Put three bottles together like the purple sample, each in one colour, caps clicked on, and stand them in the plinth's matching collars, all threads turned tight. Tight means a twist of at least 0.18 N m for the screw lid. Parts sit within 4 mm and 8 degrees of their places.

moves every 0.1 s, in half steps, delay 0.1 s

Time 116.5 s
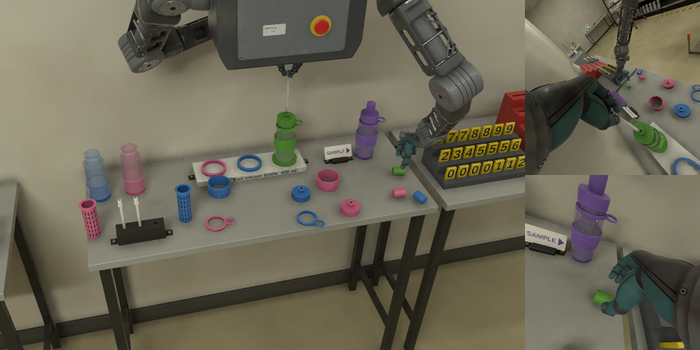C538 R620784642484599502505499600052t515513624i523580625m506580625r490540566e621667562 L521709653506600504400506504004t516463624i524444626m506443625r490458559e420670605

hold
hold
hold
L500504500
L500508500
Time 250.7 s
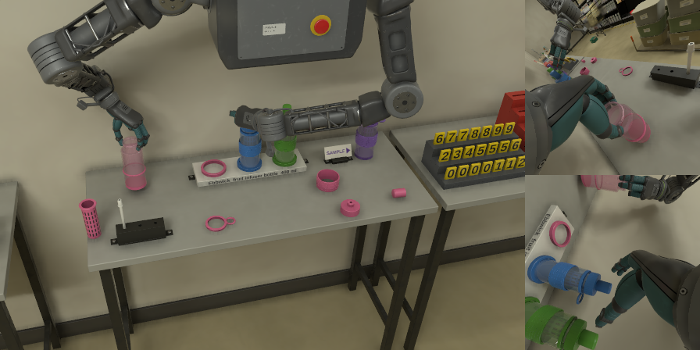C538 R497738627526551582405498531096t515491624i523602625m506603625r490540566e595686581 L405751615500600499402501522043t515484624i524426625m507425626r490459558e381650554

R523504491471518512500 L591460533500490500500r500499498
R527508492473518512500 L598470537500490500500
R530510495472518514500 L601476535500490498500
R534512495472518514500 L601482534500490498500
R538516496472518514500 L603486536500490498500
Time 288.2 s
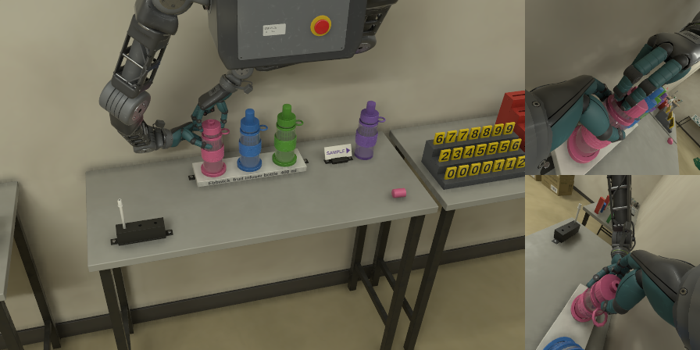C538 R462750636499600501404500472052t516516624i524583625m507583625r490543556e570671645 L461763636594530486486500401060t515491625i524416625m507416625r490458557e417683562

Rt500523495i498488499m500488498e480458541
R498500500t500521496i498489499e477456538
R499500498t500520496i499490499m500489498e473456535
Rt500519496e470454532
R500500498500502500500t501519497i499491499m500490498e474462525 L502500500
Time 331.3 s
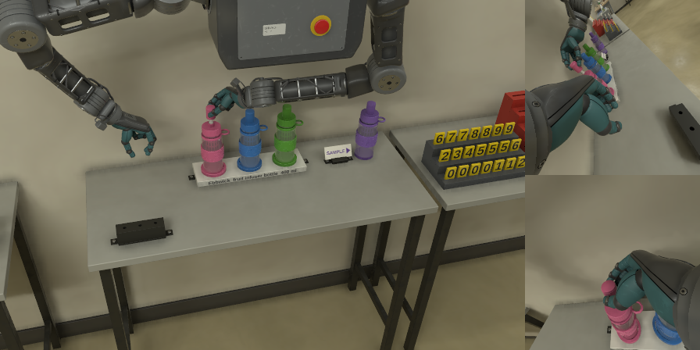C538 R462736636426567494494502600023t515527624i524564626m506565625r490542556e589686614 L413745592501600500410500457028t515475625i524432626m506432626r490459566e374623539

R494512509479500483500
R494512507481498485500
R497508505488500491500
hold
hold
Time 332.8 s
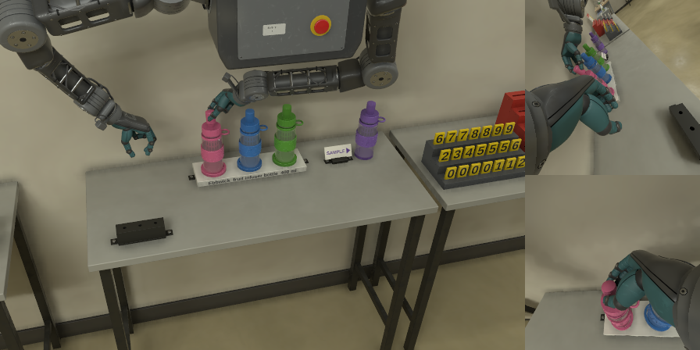C538 R462740637435575487495513599023t516527624i524564626m506565625r490544556e584685619 L413745592501600500410500457028t515475625i524432626m506432626r490459566e374623538

R503506497515500514500
R505508497515502514500
R503506497514502511500
R500504498508500508500
Rt501523493m500491496r500500499
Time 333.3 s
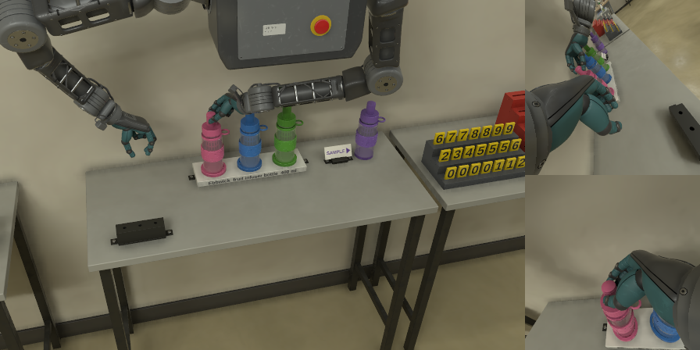C538 R462742636427569497495500600023t516527624i524564626m506565625r490544556e586687613 L413745592501600500410500457028t515475625i524432626m506432626r490459566e374623539

R500500500
hold
hold
R500502502t502520494i498488496m500492496
R500506500t502515496i498491497m500494497
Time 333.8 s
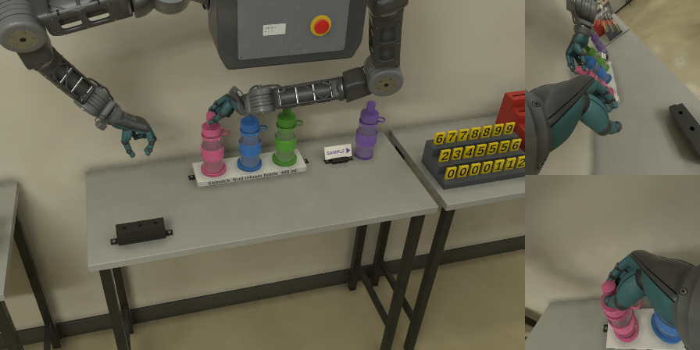C538 R462742636427568497495499600023t515527624i524563626m506565625r490543555e587687612 L413745592501600500410500457028t515475625i524432626m506432626r490459566e374623539

Rt501505499i499497499m500498499
R500502500500502500500t500499500i500501500m500501500
Rt500497500i500503500m500503501
R500500500500500500500t500496500i500505500m500505501
Rt500491499i500512499m500509500r500498504
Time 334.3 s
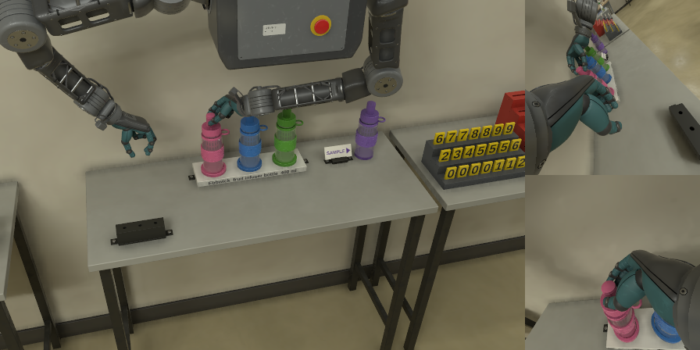C538 R462743636427568497495499600028t515524624i524566626m506567625r490543555e586687612 L413745592501600500410500457028t515475625i524432626m506432626r490459566e374623539

Rt500494500i500509500r500497506
Rt500497500r500498507
R502498500t500501500m500501500r500499506
R508486502r500500504e509496512
R512472501500498498500t500506500i500495500m500495500r500500503
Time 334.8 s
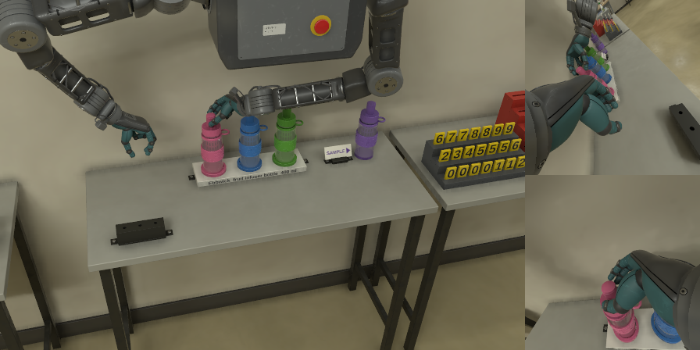C538 R463741636427568497495499600043t515518624i524576625m506575625r490540564e587687613 L413745592501600500410500457028t515475625i524432626m506432626r490459566e374623539

R514450493502496492500
R514436483502494484500i500494500m500495500
R508432473501492476500t500504500i500494500m500495500e503492523
R499436469503490470500i500494500m500495500e482496525
R489442469503486468500t500504500i500494500m500495500e464500524
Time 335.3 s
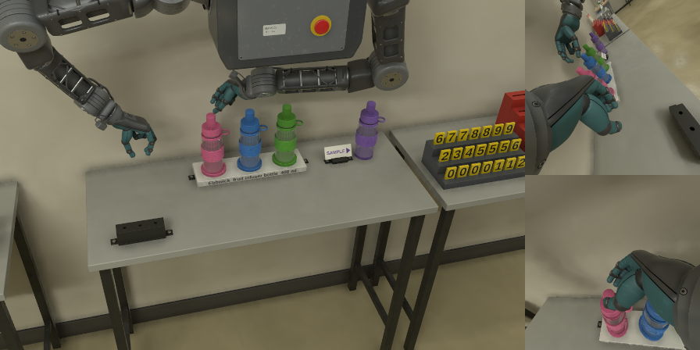C538 R466728632437578495490498600029t515524624i524568626m506568625r490541566e590685617 L413745592501600500410501457028t515475625i524432626m506432626r490459566e374622539

R482450479506484466500t500504500i500494500m500495500e451500526
R470464507507480469500t500504500i500494500m500495500e440494536
R461482528507478471500t500504500i500494500m500495500e436488545
R470504532507480471500t500504500i500494500m500495500
R484520523509482471500t500504500i499494500m500495500
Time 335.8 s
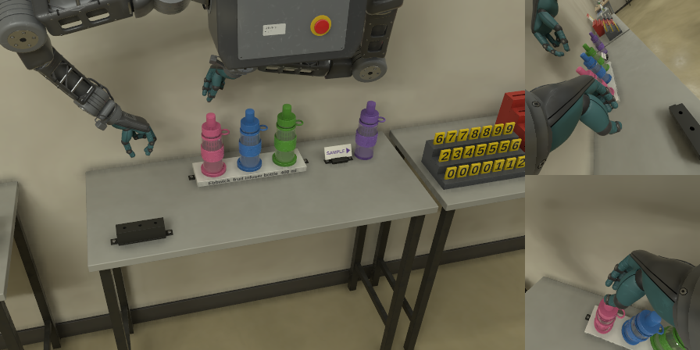C538 R460719633464593492473497596014t515530624i524559626m506560625r490541566e577683625 L413745592501600500410500457028t515475625i524432626m506432626r490459566e374623538

R495532513511482472500t500504500i499494500m500495500
R502538509511484470500t500505500i500494499m500495500
R505542503513484470500t500505500m500495500
R505542503512486474500t500505500i500498500m500496500
R503540503508490481500t500505500m500497500e480494508
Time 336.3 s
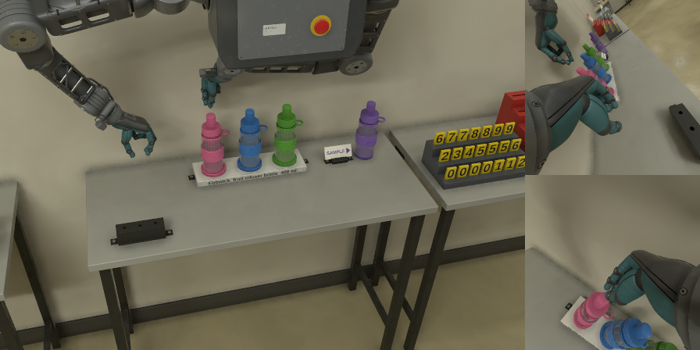C538 R461730636494600500456497590000t515538624i524550625m506552625r490541566e566681631 L413745592500600500410500457028t515475625i524432626m506432626r490459566e374623539

R502532500507494487500t500505500
R502518500t500502499i499499499m500499499
R500508498500498498500t501508497i499496498m499496498r500500499
R500508500t501510497i499495498m499495498r500500497
R500514500t500504499i500498499m500498499
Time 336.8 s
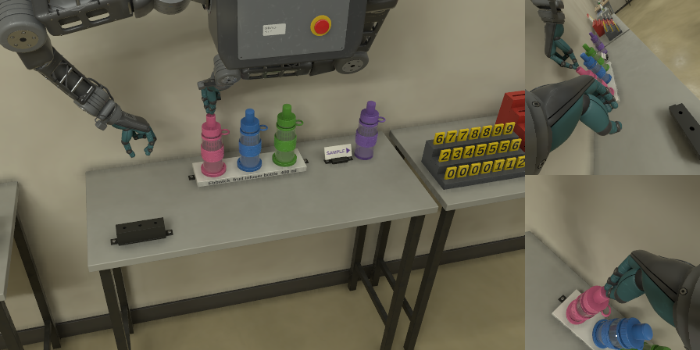C538 R462735636500600503453497588000t515541624i524550625m506550625r490541565e564680631 L413745592501600500410500457028t515475625i524432626m506432626r490459566e374623539

R500518500r500500497
R502524500t501506498i499497499m500497499r500500497
R504530501t502515494i498493497m499493496
R506536499t503521490i497489495m499489494r500500497
Rt503520491
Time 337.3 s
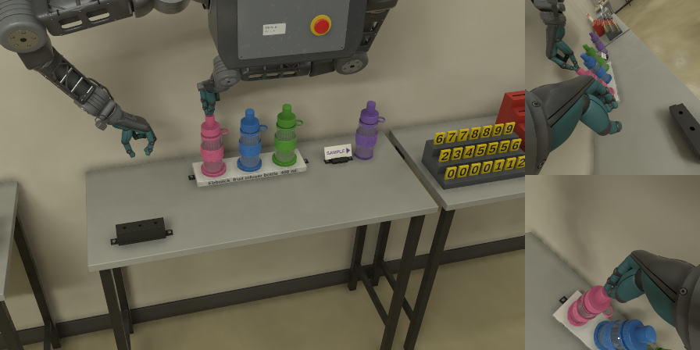C538 R460736636499600503453497588000t514543623i524549625m506550625r490541561e563681630 L413745592501600500410501457028t515475625i524432626m506432626r490459566e374623538

Rr500501497
R511526498t502519492i496492497m497491496
R511516498
R509506498t501508496i498500499m499499498r500500501
R506496499t501488501i501517502m500516501r500499505
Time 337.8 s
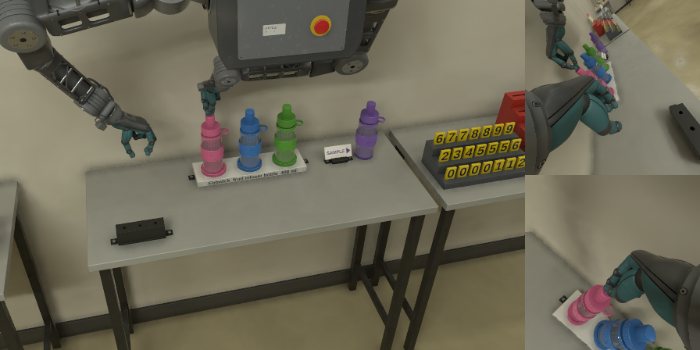C538 R461736636500600503453497588000t514544623i524548625m506549625r490542557e564681630 L413745592501600500410500457028t515475625i524432626m506432626r490459566e374623538

R502494500t501474502i502529502m500523501r500499506
Rt500473502i501521501m500519501r500499506
Ri499514499m500515500r500500504
Rm500508500
hold
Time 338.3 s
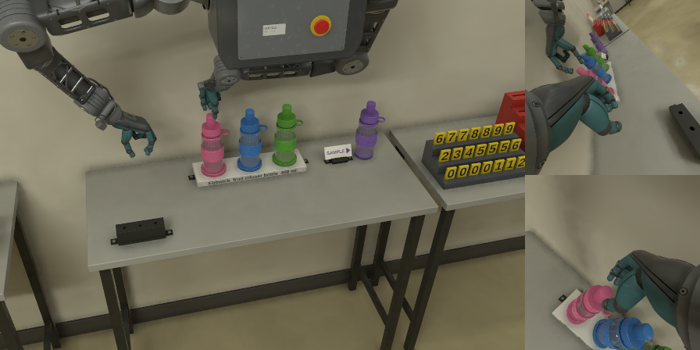C538 R462735636500600503453497588044t515517624i524576626m506576625r490540565e564681630 L413745592501600500410500457028t515475625i524432626m506432626r490459566e374622539

hold
hold
hold
hold
hold
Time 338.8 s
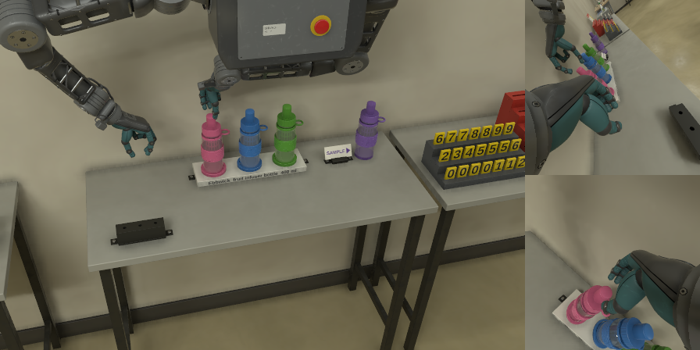C538 R462735636500600503453497588046t515516624i524577625m506577625r490541566e564681630 L413745592501600500410500457028t515475625i524432626m506432626r490459566e374622539

hold
hold
hold
hold
hold
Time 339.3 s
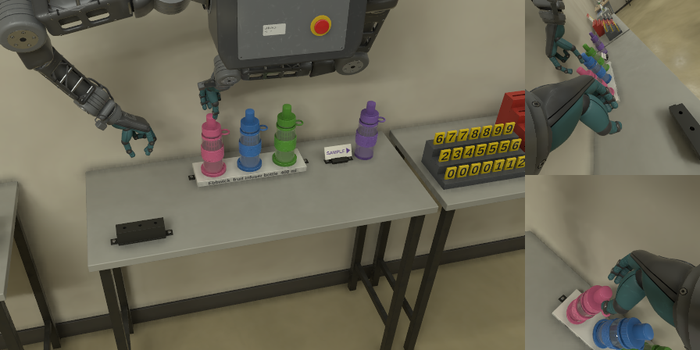C538 R462735636500600503453497588046t515516624i524577625m506577625r490541566e564681630 L413745592501600500410500457028t515475625i524432626m506432626r490459566e374623539

R500512500e499498504
R500526500t500506500i500495500m500495500
R500532500
R500528500t500505500i500495500m500495500
R500518500t500504500i500495500m500495500
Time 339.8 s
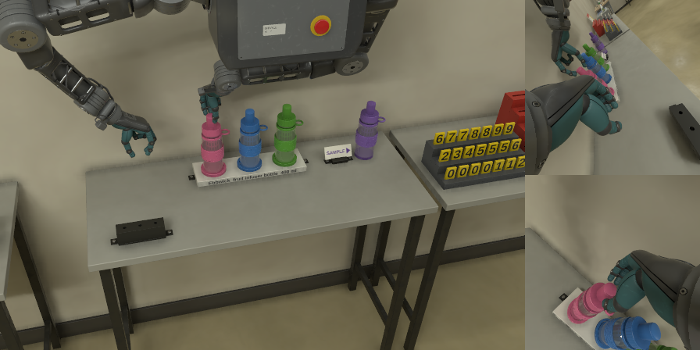C538 R462741636500600503453497588037t515521624i524572625m506573625r490541566e563681630 L413745592501600500410500457028t515475625i524432626m506432626r490459566e374623539

Rt500504500i500495500m500495500
Ri500495500m500495500
Rt500504500i500495500m500495500
Rt500504500i500494500m500495500
Rt500501500i500499500m500495500
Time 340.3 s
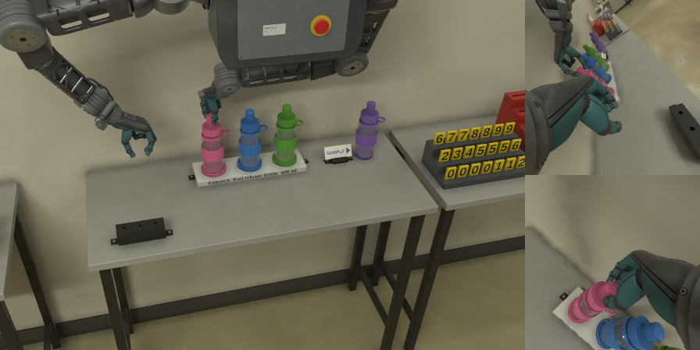C538 R462742636500600503453497588025t515526625i524565626m506565626r490541566e563681629 L413745592501600500410500457028t515475625i524432626m506432626r490459566e374622539

Rt500504499i499497499m500498499
Rt501513497i499493498m500495498r500500498
Rt502521494i498490497m500492496r500500497
Rt501517496i499492498m500493497
R500496500i498491498m499492497r500500497
R500492500r500500497
